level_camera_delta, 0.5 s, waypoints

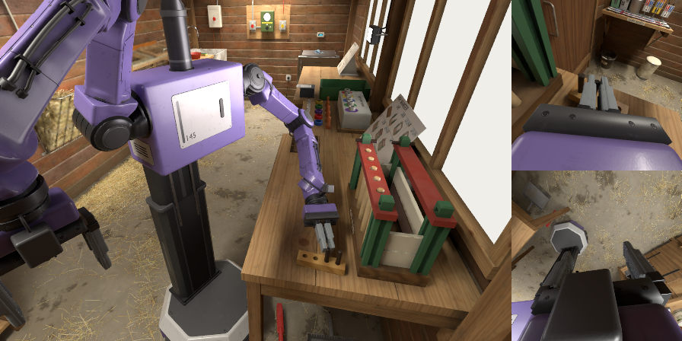R -262 310 223, 0 100 0, -64 0 -76, 94. L 186 564 510, 6 31 -95, -100 0 -6, 10. Base. Camera 638, -1 53 85, 100 2 0

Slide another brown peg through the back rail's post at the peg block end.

R500500500 L500341494545508461490 B500500500
